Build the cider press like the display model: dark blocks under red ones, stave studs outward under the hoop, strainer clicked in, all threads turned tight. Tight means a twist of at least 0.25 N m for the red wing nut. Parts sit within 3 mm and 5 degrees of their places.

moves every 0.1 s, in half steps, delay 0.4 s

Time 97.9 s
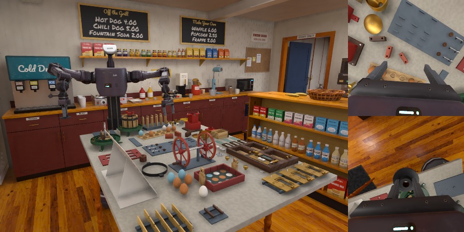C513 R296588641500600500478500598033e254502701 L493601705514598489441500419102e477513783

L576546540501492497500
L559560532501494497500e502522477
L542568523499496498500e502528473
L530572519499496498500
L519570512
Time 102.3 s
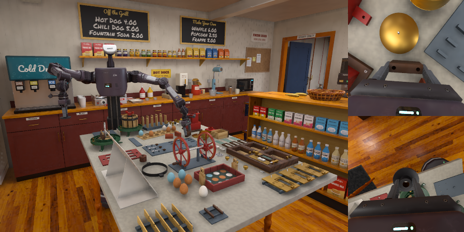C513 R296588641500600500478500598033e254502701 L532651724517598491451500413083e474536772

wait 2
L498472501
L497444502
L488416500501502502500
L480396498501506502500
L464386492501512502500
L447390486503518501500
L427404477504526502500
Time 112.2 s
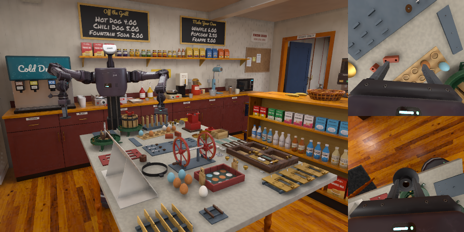C513 R296588641500600500478500598033e254502701 L474620704498600499401498513090e476517771

L511560507499496498500
L502548503
L499532503
hold
L499500503
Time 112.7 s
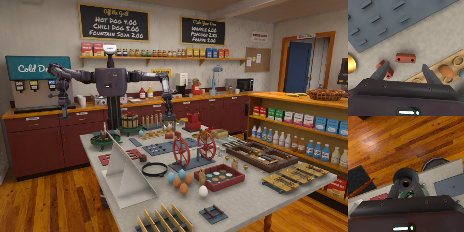C513 R296588641500600500478500598033e254502701 L489637708499600500400499501090e475523769

hold
hold
hold
hold
hold
L496496500
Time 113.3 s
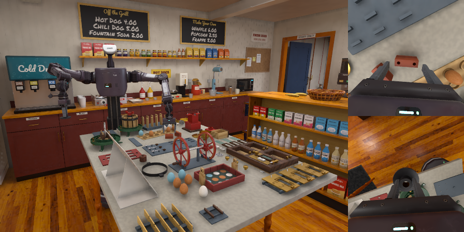C513 R296588641500600500478500598033e254502701 L489642708500600500400500501090e474527767

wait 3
L497518502
L495536503
L497538502
L498530501
L499516503
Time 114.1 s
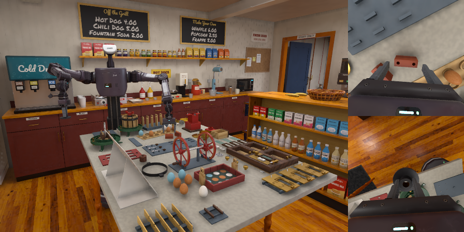C513 R296588641500600500478500598033e254502701 L489642708500600500400500501090e474527767

hold
hold
L499498503500500500460
L498498501500500500460
L498498501500500500460
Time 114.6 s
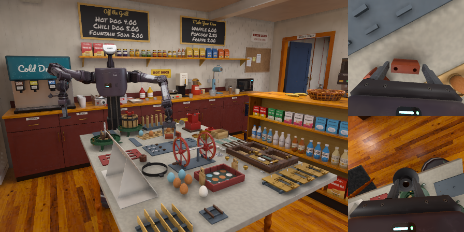C513 R296588641500600500478500598033e254502701 L488651708500600500400500501090e473531763

hold
L499498503499500498460
L498498504499500498490
L498498504500498500490
L499498503500500500490
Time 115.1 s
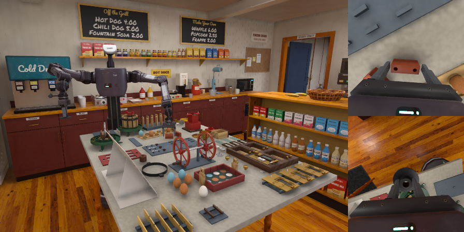C513 R296588641500600500478500598033e254502701 L488651708500600500400500501079e473531763

L498498501500500500500
hold
hold
L499498503
hold
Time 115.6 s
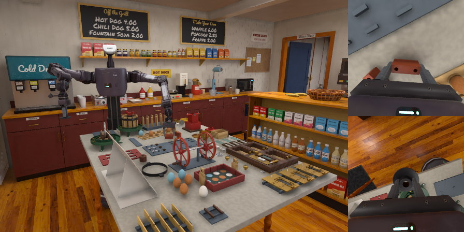C513 R296588641500600500478500598033e254502701 L488651708500600500400500500071e473531763

hold
L499474503
L498444501
L493414500
L488394500
L479382496502498499500
L466380490503496501500
L453386484501494502500
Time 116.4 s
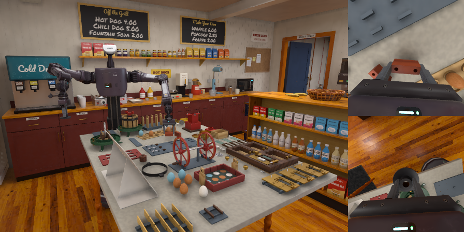C513 R296588641500600500478500598033e254502701 L488643708500600500400500500071e474528766

L440394478500492500500
L425404473500492500500e490464473
L412416467501490502500e484456456
L401432465503488501500e478450445
L394448462500488500500e472456435
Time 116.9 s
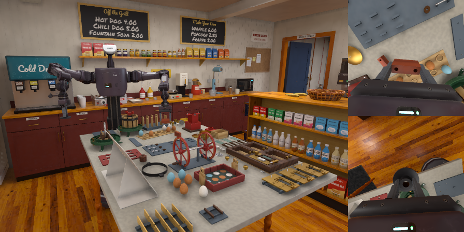C513 R296588641500600500478500598033e254502701 L479612705500600499400500497071e477518775

L390464460500488500500e464456430
L386476460500486500500e458462425
L385484458500486500500e454476422
L382492458498486501500e445480419
L383498459498486501500e437480421
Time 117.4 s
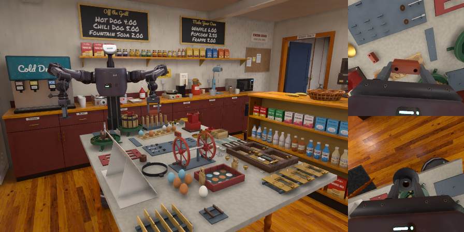C513 R296588641500600500478500598033e254502701 L453593694500600500401500486071e472507766

L385498458498486501500e430488421
L385498458499486503500e427500423
L387498457500486500500e419506426
L385498458500486500500e406496431
L385500458498486501500e399494440
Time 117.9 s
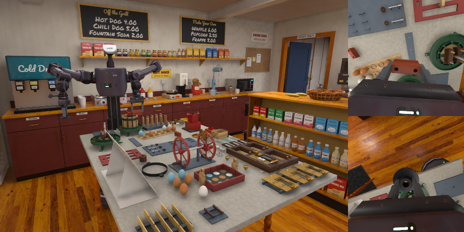C513 R296589641500600500478500598033e254502701 L421590682501600500404501473071e459498745

L388500459498486501500e398508445
L393508463498486501500e399524450
L405524464498488501500e405532460
L421540471498490501500
L441554480498494501500
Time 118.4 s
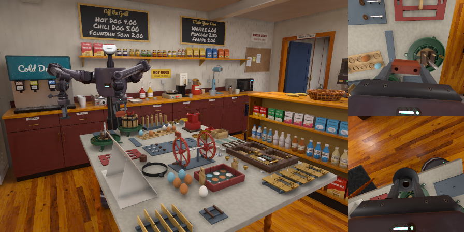C513 R295589641500600500478500598033e254502701 L389590669501600501408501460071e436497727

L459564487498496501500
L477566493
L489562497500498500500
L496552500
L500542504
